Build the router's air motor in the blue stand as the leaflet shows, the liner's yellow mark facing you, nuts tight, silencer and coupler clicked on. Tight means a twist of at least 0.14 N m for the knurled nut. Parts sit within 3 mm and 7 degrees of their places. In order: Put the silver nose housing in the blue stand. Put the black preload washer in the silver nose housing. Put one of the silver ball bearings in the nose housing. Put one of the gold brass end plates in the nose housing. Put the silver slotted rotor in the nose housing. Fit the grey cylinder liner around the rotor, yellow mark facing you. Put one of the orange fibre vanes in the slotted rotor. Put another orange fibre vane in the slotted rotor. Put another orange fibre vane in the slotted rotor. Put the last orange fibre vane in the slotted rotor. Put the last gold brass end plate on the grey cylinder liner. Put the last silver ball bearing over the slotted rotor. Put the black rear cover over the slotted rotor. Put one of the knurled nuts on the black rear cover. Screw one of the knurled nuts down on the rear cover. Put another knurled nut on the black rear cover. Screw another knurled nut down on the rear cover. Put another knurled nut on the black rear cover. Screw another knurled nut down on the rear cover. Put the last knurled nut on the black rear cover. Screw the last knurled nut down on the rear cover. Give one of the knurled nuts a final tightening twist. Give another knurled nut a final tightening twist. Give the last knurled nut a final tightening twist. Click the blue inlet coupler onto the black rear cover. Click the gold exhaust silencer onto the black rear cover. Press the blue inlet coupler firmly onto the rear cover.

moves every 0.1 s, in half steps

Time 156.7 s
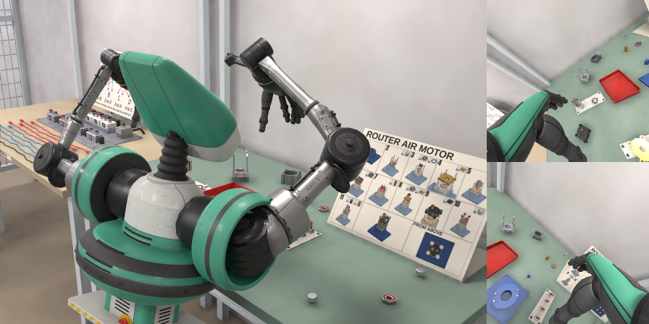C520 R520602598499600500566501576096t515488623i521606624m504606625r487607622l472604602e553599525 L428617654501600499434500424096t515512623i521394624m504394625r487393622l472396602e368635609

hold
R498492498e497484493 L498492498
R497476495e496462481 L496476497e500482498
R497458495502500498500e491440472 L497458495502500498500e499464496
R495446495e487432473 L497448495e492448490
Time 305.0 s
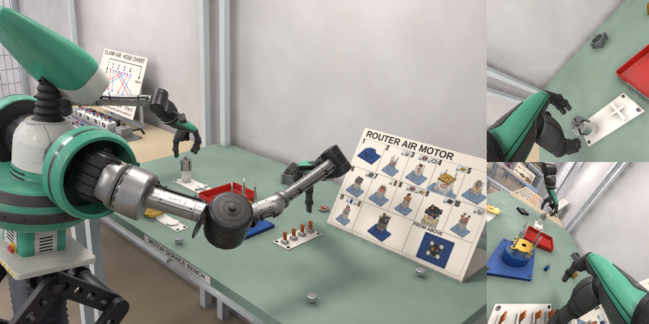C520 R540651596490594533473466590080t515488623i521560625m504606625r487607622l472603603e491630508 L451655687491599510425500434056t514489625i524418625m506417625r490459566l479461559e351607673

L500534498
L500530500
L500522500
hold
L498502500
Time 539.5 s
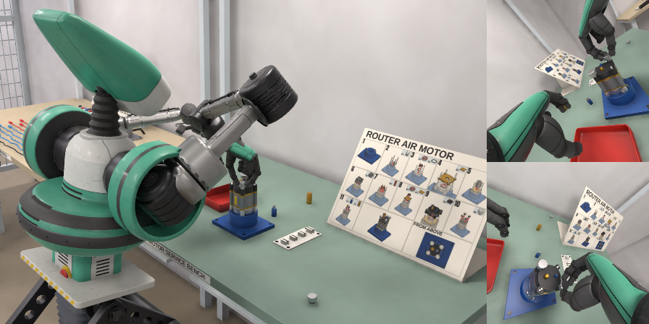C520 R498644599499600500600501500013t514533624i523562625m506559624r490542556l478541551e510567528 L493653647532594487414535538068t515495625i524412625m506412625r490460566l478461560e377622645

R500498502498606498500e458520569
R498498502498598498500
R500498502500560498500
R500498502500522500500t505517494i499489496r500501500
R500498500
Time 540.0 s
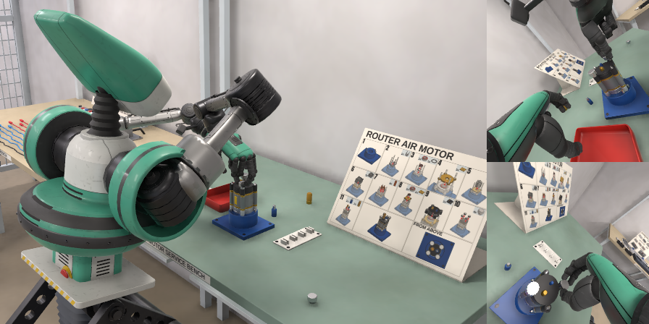C520 R497644600500600500578500438013t514533624i523562625m506560624r490542556l478541551e504571539 L493653647532594486414535538068t515495625i524412625m506412625r490460566l478461560e377622646

hold
Rt504514496i498491497m500497499
Rt504512496m500498499
Rt502506499i499496499m500499500
R500496500t500501500i501500500m500499500
Rt500499500i501501500m500501500
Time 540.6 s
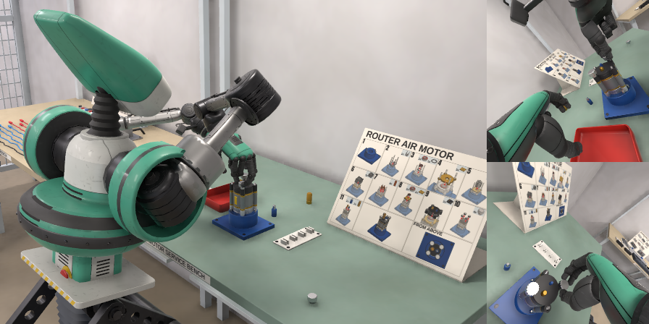C520 R497644600500600500578500438015t514532624i524563625m506560624r490543556l478541551e504571540 L493653647532594486414535538068t515495625i524412625m506412625r490460566l478461560e377622645

R500496500t500499500i500501500
R502494500500476500500t500498500i500502500m500502500
R502490500500434500500t500498500i500503500m500503500e513474464
R502490498500406500500t501495500i500504500m500506500r500499502l500499503e525470444
R501496496500396502500m501506500r500498506e537480434
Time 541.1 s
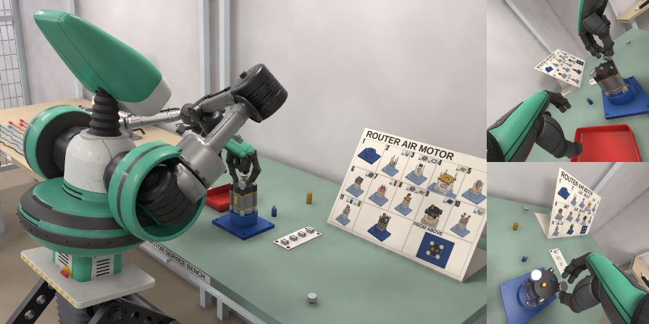C520 R498642600500600500599500485024t514528624i524567625m506566624r490542557l478541552e507567533 L493653647532594486414535538068t515495625i524412625m506412625r490460566l478461560e377622646

R500500498500396502500t501496500m501504501r500499505l501498506
R500498500500396500500l501499503e548500420
R500500500500396502500m500501501r500500502l500500502
R500500498500396502500r500500502l500500502e554526409
R500500498502396502500r500500502
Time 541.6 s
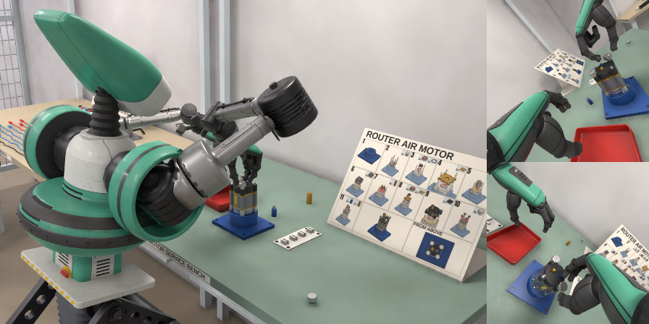C520 R498642600500600499566500575028t515525624i524568625m506569625r490541563l478540557e520569511 L493653647532594486414535538068t515495625i524412625m506412625r490460566l478461560e377622645

R498500498502396502500r500500502e541544422
R500500500500400502500r500500502l500500502
R500500500500410502500
R502500500501416504500r500499501
R502500502499416504500r500499501l501500501e526566491
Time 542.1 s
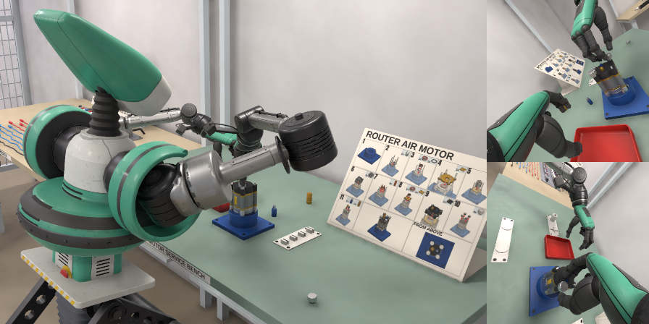C520 R498641600501600500484500599028t515525624i524568625m506569625r490541565l478539559e529582496 L493653647532594486414535538068t515495625i524412625m506412625r490460566l478461560e377622645

R502500502499416504500e526586511 Le502500500
R502502500499412504500
R502502498500404502500
R500500500500396502500
R500500502498394502500
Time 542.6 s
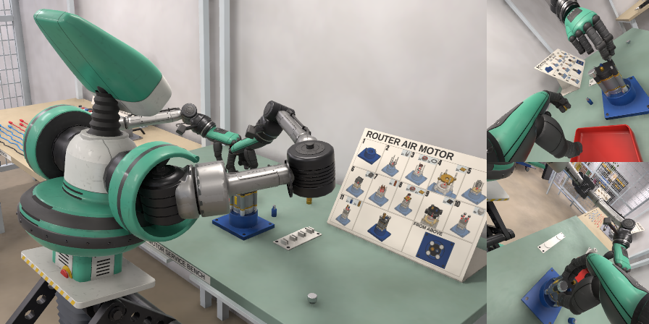C520 R499641600501600501413500549028t515525624i524568625m506569625r490540566l479539560e533600506 L493653647532594487414534538068t515495625i524412625m506412625r490460566l478461560e377622645

R498502502498394502500e477522595
R498502502498396502500
R498504502498396502500e459496598
R496506501498394500500
R496504499498418500500e458488569
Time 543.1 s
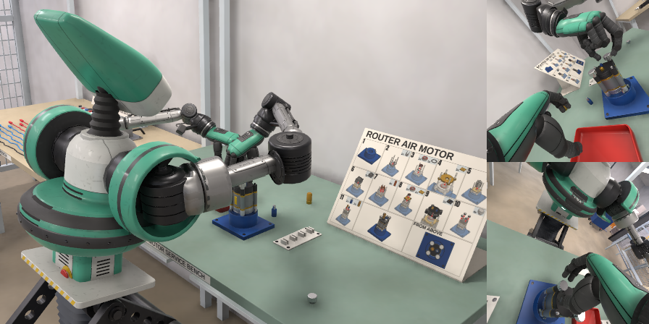C520 R498643600499600501410500456028t515525624i524568625m506569625r490540566l479539560e524602530 L493653647532594487414534538068t515495625i524412625m506412625r490460566l478461560e377622645

R498502500496462499500
hold
hold
hold
hold
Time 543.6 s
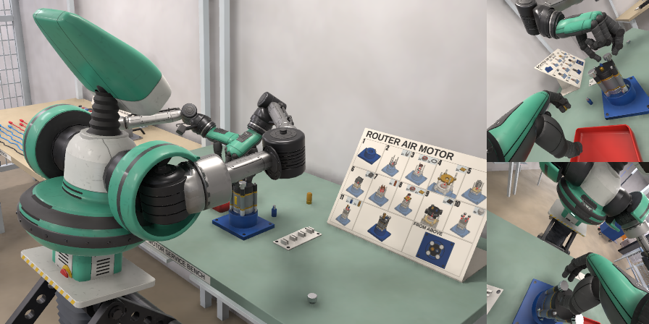C520 R498643600500600500415500448028t515525624i524568625m506569625r490540566l479539560e521601535 L493653647532594486414535538068t515495625i524412625m506412625r490460566l478461560e377622645

R498500500t500502500i500497500m500497500
R498502500500498500500t500504500i500495500m500495500
Rt500504500m500495500
Rt500504500i500495500m500495500
Rt500504500i500495500m500495500
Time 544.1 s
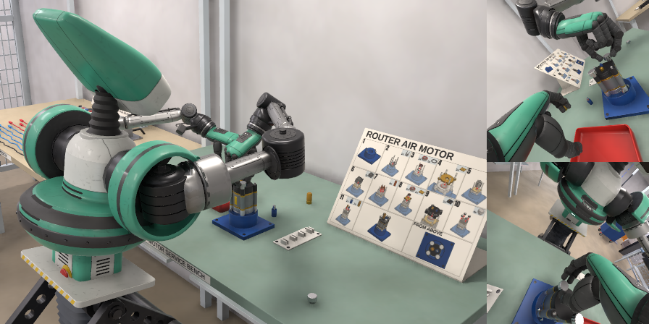C520 R498643600500600500415500447018t515529624i524562625m506563626r490540566l479539560e521601535 L493653647532594486414535538068t515495625i524412625m506412625r490460566l478461560e377622645

R500500500500508500500
R500500498500544498500t500503499i499498499m500498499
R502500498500584498500t501510497i498495498m500496498r500500498l500500498
R503500496502602500500t503518494i498492497m500493496r500500497e548502411
R503500494502606500500t504518494i498491497l501500497
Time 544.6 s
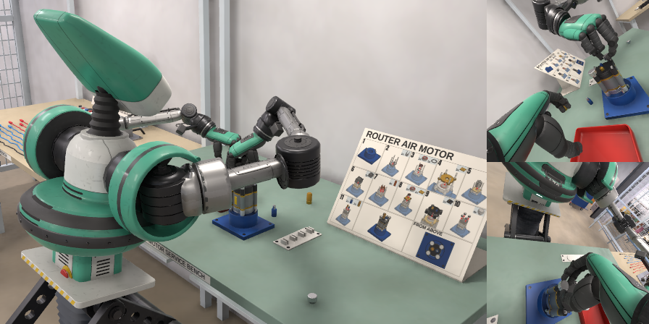C520 R498644600501600500400501507013t513532623i524561625m507559624r490540564l479539558e528602523 L493653647532594486414535538068t515495625i524412625m506412625r490460566l478461560e377622645

R501500496500606500500t504518494i498490497m499493497r500500497e531484402
R499498496502606500500r500500497l501500497
R499498496502606498500e512468415
R497500495502604500500t505518494r500500497l500500498
R496498497502596500500i499489496l500500498e491440449
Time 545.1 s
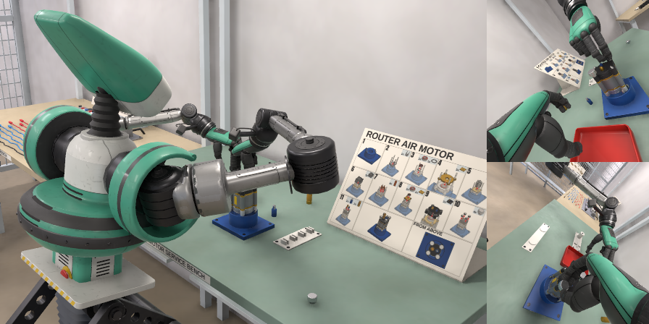C520 R499643600500600500450500587012t513532623i523561625m506558624r490540560l479539554e533595500 L493653647532594486414534538068t515495625i524412625m506412625r490460566l478461560e377623646

R496498497502588500500
R496498497500586498500r500501498l500501498e480432490
R496500497500584498500
R496498499500586498500e471436523
R496498499500594498500t506518494r500501498l500501499
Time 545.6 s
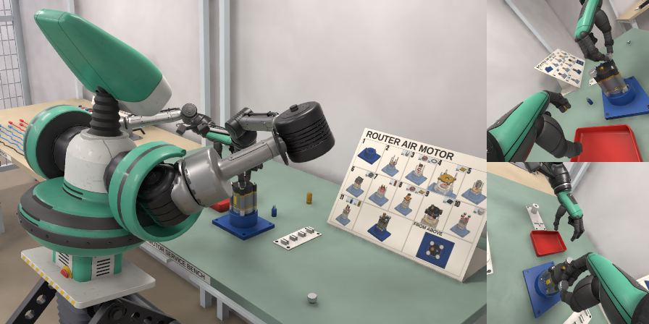C520 R499643600499600500528501596012t513532623i524561625m506558624r490541558l479540552e528578499 L493653647532594486414534538068t515495625i524412625m506412625r490460566l478461560e377622645

R498500500500602498500e459442565
R498498500500604498500
R498498502499606496500r499502499l500501499e448462592
R498498502499606496500
R498498502499606496500e446486591
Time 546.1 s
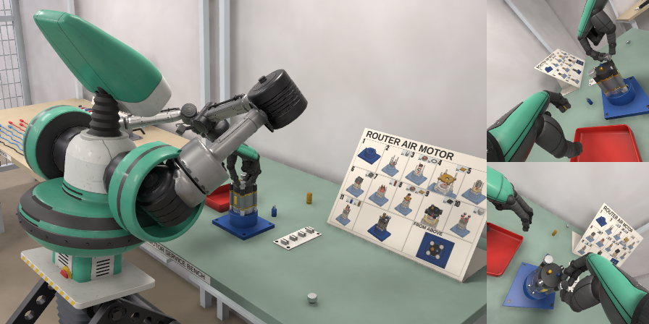C520 R498644599499600500596501530012t514532624i524561625m506558624r490543556l478542551e516567519 L493653647532594486414534538068t515495625i524412625m506412625r490460566l478461560e377623645

R498498502500606498500
R497498504500606498500e452510578
R497500504498606498500
R497498504498598498500
R500498502498560498500e479514533
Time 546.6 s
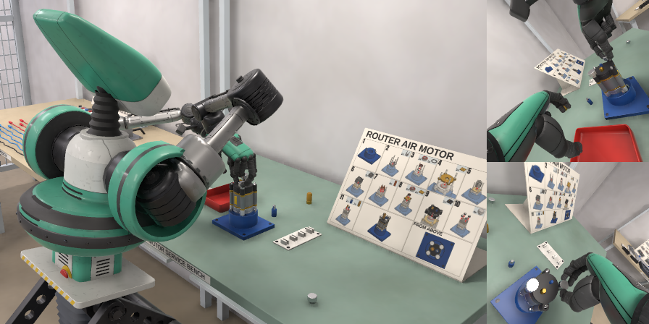C520 R497644600500600500581500441012t514532623i524561625m506558624r490543556l478542551e505571538 L493653647532594486414535538068t515495625i524412625m506412625r490460566l478461560e377622645

R500498502498522500500
R500498500500504500500
hold
hold
hold
Rt504511497i498492498m500496499
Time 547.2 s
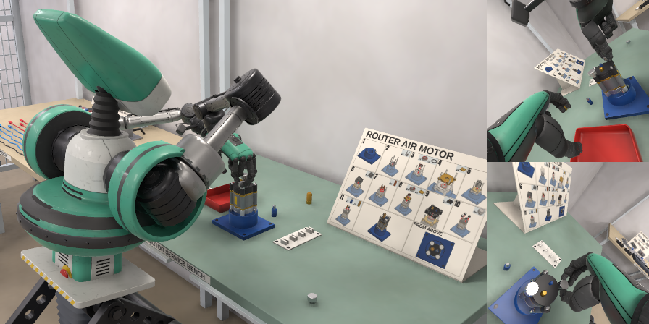C520 R497644600500600500578500438012t514533623i524561625m505558624r490543556l478542551e504571540 L493653647532594486414535538068t515495625i524412625m506412625r490460566l478461560e377622645

R500496502t501503500i500498500m500499500
Rt500499500i500501500m500501500
R500496502500492500500t500499500
R502492502500456500500t500498499i500502499m500502499
R502488500500418502500t500498499i500502499m500502499
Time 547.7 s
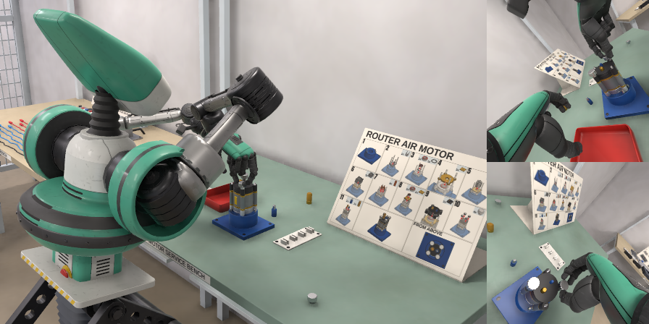C520 R498643600500600500590500457017t514530623i524564625m505561625r490543556l478542551e505570538 L493653647532594486414535538068t515495625i524412625m506412625r490460566l478461560e377622645

R502490498500400502500t500495500i500505500m500507500r500499502l500499501e533474437
R502498498500396500500t501495501m500508501r501497503l501497503e538480428
R500500498500396500500i499503500m501506501r500498506l500498504
R500500498500396502500r500499504l501498506e551506414
R500500498500396502500r500500503
